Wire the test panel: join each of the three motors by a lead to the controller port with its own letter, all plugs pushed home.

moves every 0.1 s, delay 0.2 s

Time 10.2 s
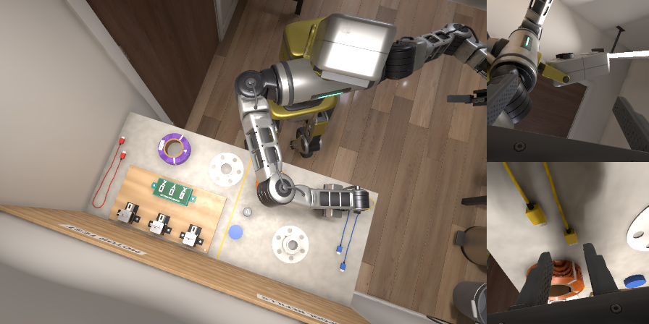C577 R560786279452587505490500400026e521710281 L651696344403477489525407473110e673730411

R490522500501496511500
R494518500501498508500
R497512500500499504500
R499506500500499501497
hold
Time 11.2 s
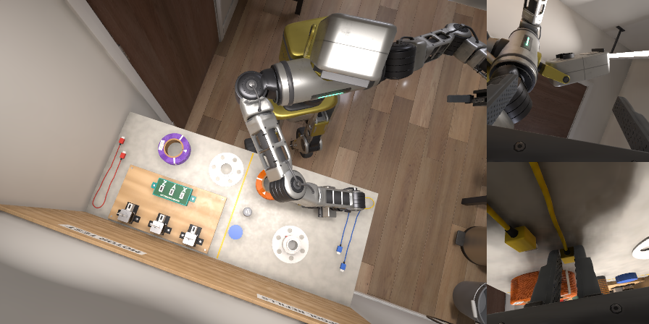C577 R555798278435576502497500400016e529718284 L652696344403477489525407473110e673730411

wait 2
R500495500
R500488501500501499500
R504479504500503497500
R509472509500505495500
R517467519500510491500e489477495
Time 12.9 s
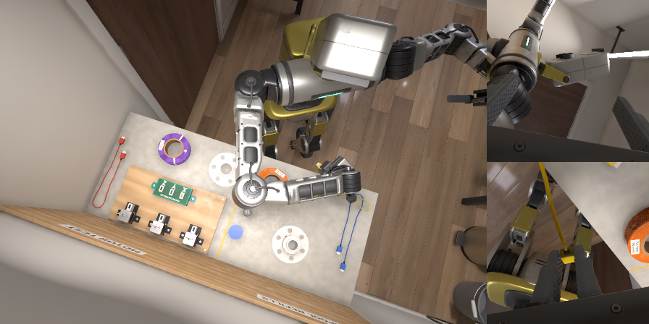C577 R565763308498593538423522440016e496701278 L652696344403477489525407473110e673730411

R459495509507530503500
R452498506507529505500
R447500503506528508500
R444503500506527510500e444499541
R442505498506525511500e449500546
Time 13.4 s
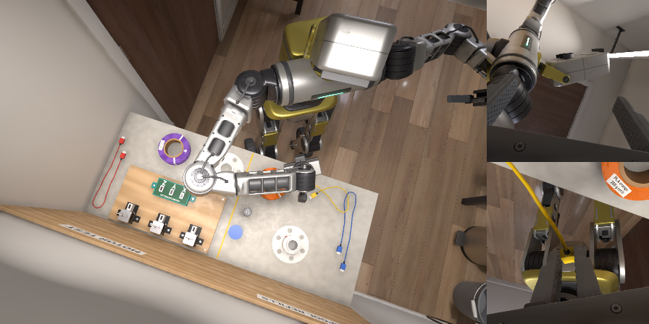C577 R539761312517588544402519499016e462701291 L652696344403477489525407473110e673730411

R440505496505523513500 L500500500
R439506494504522514500
R439508493503521515500
R439508492502520516500
R439507490502519517500
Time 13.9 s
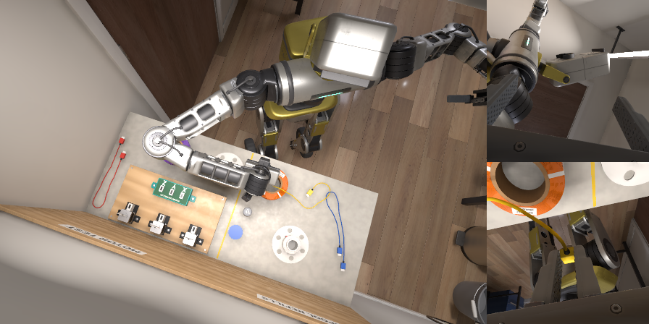C577 R509764309516589543408497539016e437704317 L652696344403477489525407473110e673730411

R438507489501518518500
R437507487500518519500
R437506486499518520500
R438506485498518521500
R438505484497517522500
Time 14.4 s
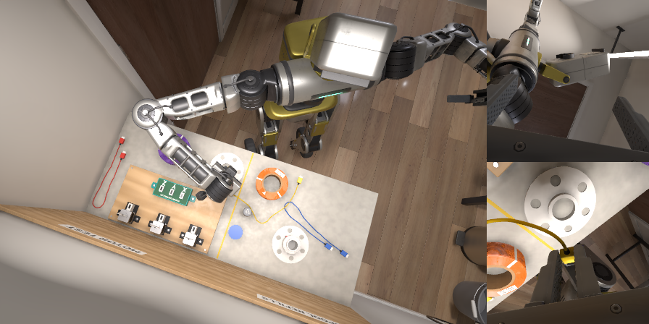C577 R476767303502592540434471569016e430707336 L652696344403477489525407473110e673730411

R437504483497517523500e500503506
R437503481495517523500e501503502
R438502479493517524500e501501497
R440501477492516526500e501498492
R443499475492515527500e502498487
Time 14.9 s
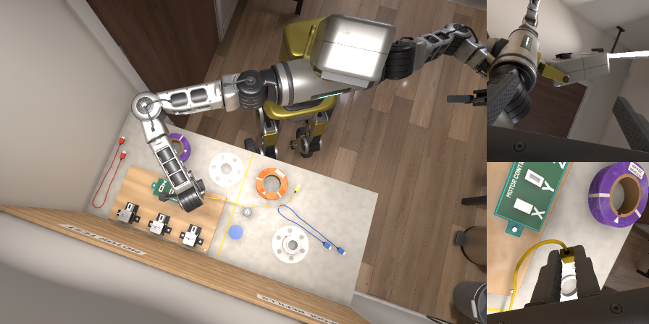C577 R443770292477591535476460588016e429708339 L652696344403477489525407473110e673730411

R445497473490514527500
R449497472489513527500
R453496471488512526500
R459497470487511525500
R465500472488509523500
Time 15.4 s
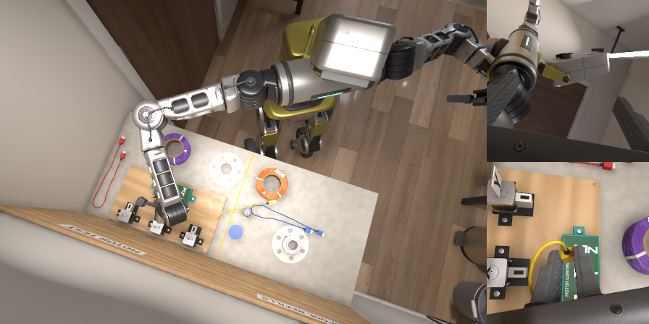C577 R413769276442576527521482596016e431707330 L652696344403477489525407473110e673730411

R475507478491506518500e508500476
R485514485494503512500e507499479
R493515492497501506500
R498512497
hold
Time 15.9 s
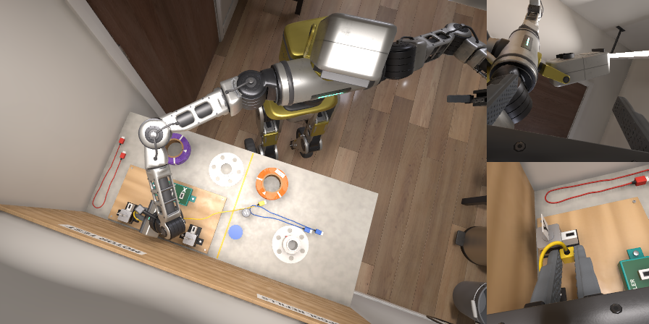C577 R404774268427565524531500595016e436708320 L652696344403477489525407473110e673730411

R500502500500500500500
hold
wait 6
R497500501
R492501503
R485503507
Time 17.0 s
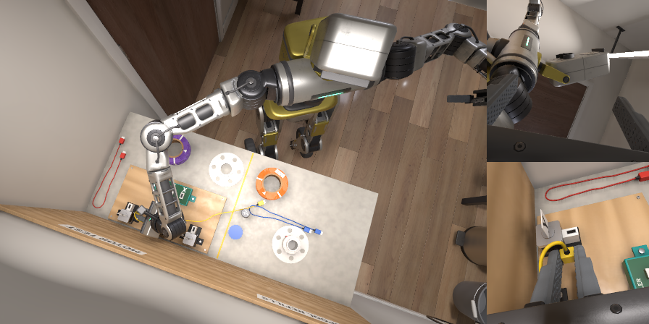C577 R404775268427564524531500595016e436708319 L652696344403477489525407473110e673730411

R479505510
R477507511500501501500
R478508510
R484508507
R491508505
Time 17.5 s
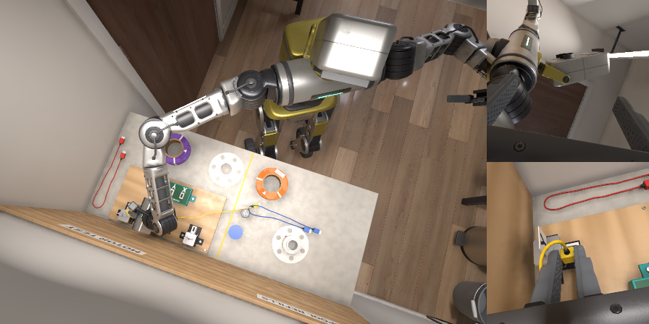C577 R394778272427564525532500595016e435709322 L651696344403477489525407473110e673730411

R496507502
R499505500
R501505499
R501506500
R500507500
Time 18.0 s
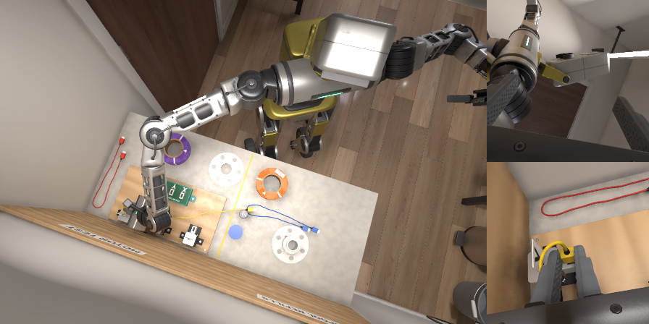C577 R390782273427564524532501595016e435710321 L652696344403477489525407473110e673730411

R499509500
R499514500
R499518500500500498500
hold
hold
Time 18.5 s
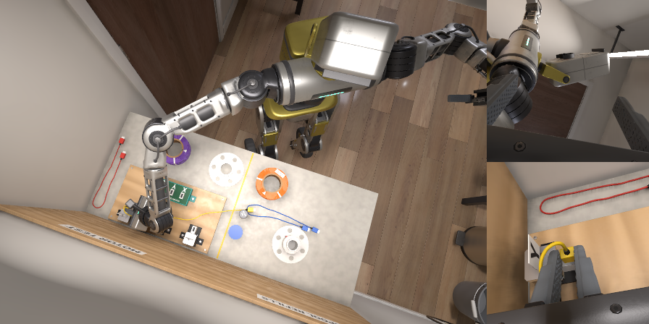C577 R390784273426562525533501595016e436711319 L652696344403476489526407473110e673730411

R498509500
R498505500
R498502500
R499500500
hold
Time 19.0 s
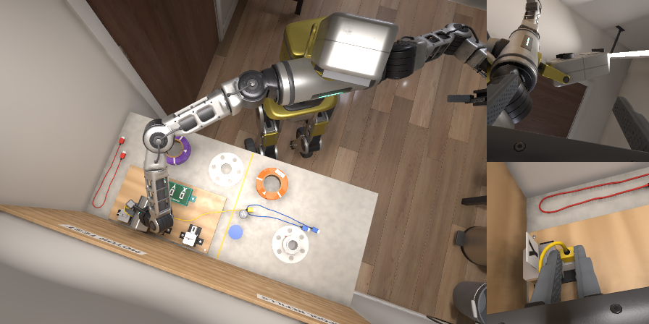C577 R390784273427563525533500594016e436710320 L652696344403477489525407473110e673730411

R499500500
hold
hold
R499500500500500500510
R499500500500500500508
hold
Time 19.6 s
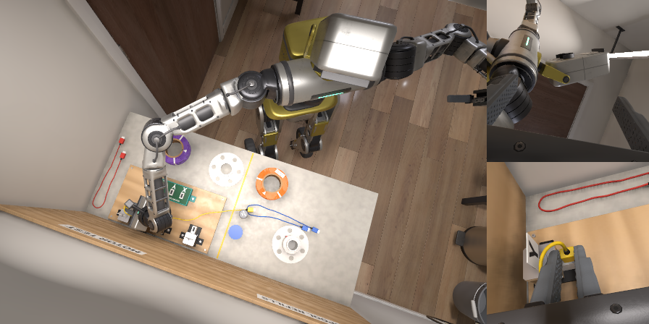C577 R390784273427564525533500595018e436710320 L652696344403477489525407473110e673730411

hold
R502499499
R504496498
R509489496
R516481494
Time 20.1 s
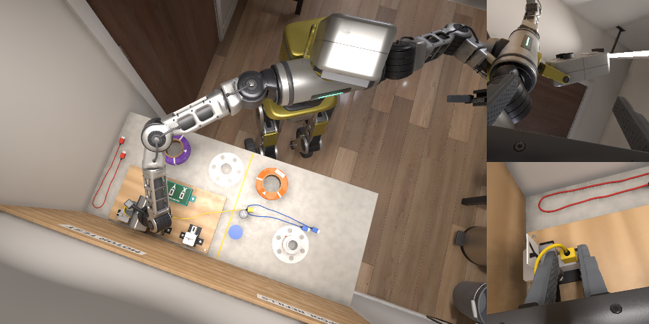C577 R390784273427564525533500595024e436710320 L651696344403477489525407473110e673730411

R523477494500499499506
R530477495499499497500
R539484497498499493500
R549495500498498489500
R555503501498497486500
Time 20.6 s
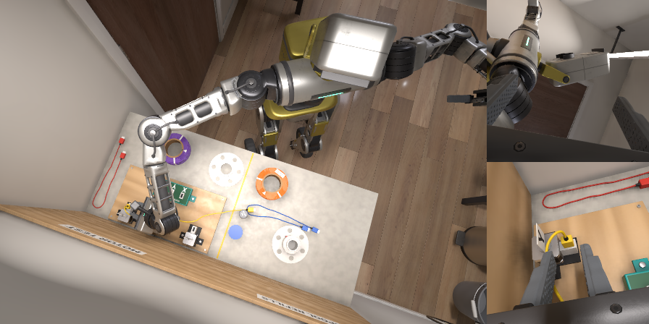C577 R403773271429567523531500595030e434708324 L652696344403477489525407473110e673730411

R559506500498497484500
R561505500498498484500
R561504499498498484500
R562503498499497484500e504496490
R562502498499497484500e504496487
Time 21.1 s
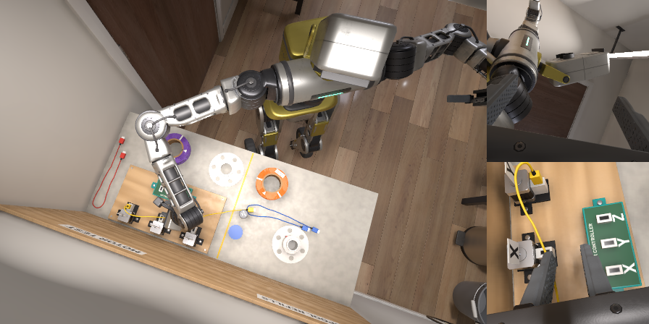C577 R434774272449584517526496597030e433707325 L652696344403477489525407473110e673730411

R562501498498497485500e505496487 Le501500500
R562500499497496485500
R562498499497496485500
R561499499496495486500
R561499500496495486500
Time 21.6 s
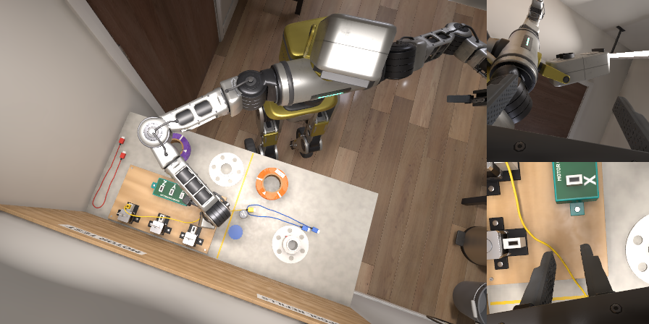C577 R468774272474596511517493598030e437705318 L652696344403477489525407473110e673730411

R559499501495495486500
R551502501495495488500
R539508501496496491500e508500488
R525512501497498494500e506501490
R511512500499499497500e503502495
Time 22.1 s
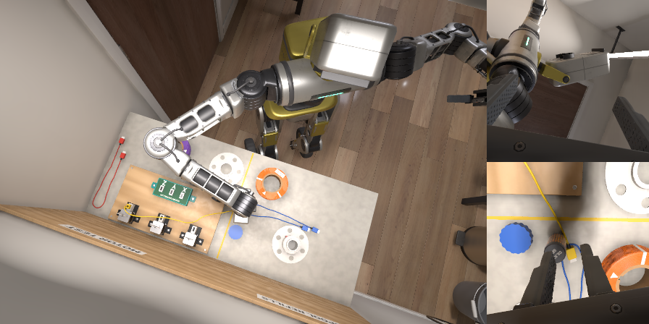C577 R499774273496600502506499600030e442706310 L652696344403477489525407473110e673730411

R503509500e501502498
R500504500
hold
hold
R502504498
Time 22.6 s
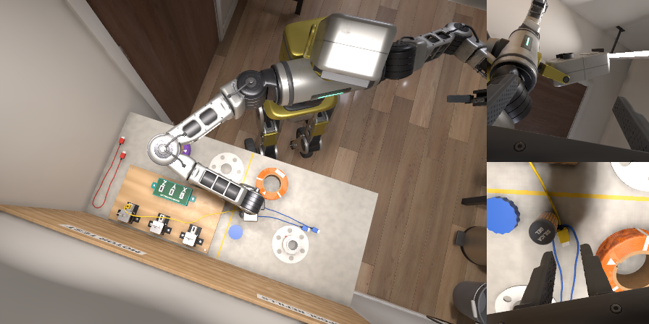C577 R503779273500600500505500600030e443706308 L652696344403477489525407473110e673730411

R504509497500499500495
R505518496
R505525495499499500500
R504529496499499500500
R502528498
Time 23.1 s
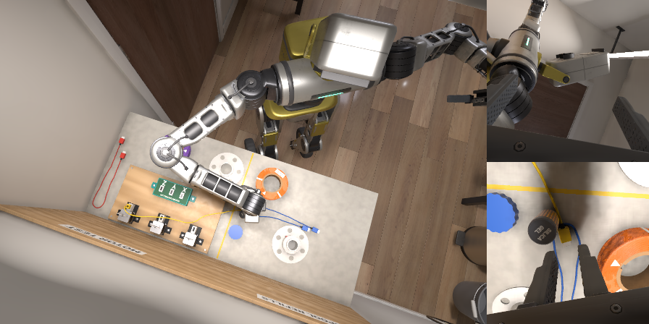C577 R505785272500600500504500600025e445709305 L652696344403477489525407473110e673730411

R500523499
R500517500
R500511500
R500507500
hold
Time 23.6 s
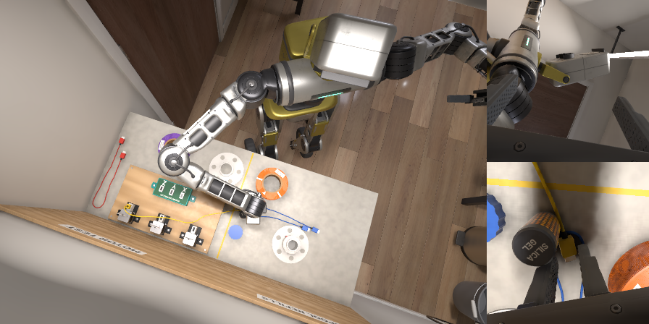C577 R506797271500600500503500600025e448713302 L652696344403477489525407473110e673730411

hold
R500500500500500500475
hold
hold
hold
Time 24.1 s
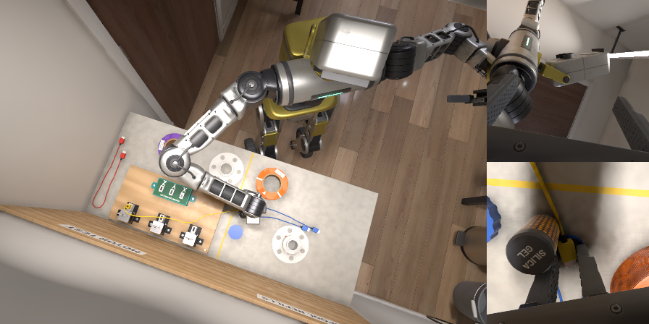C577 R506798271500600500503500600016e448713302 L652696344403477489525407473110e673730411

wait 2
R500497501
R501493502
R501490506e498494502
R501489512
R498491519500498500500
